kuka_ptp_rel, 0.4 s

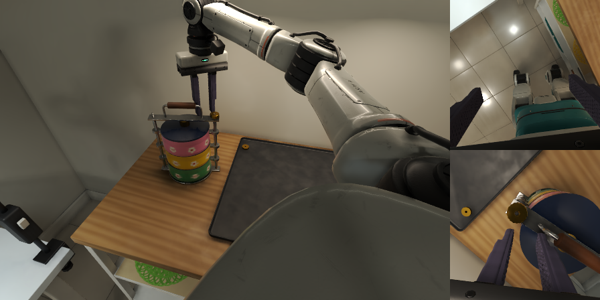R joints 95 56 -79 58 85 -104 -149, 530 -501 230, 0 0 -100, 49 87 0, 34. L joints 139 21 -89 87 -44 109 -105, 333 68 469, 0 0 -100, 0 -100 0, 128. Torso joints 392. Base. Head -53 39. Camera 122 -68 552, 47 -62 -63, -79 -61 0

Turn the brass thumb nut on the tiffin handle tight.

R: PTP_REL {A1 0.01, A2 0.00, A3 -0.08, A4 0.23, A5 -0.13, A6 -0.09, A7 0.08}
R: GRIP(0.0)
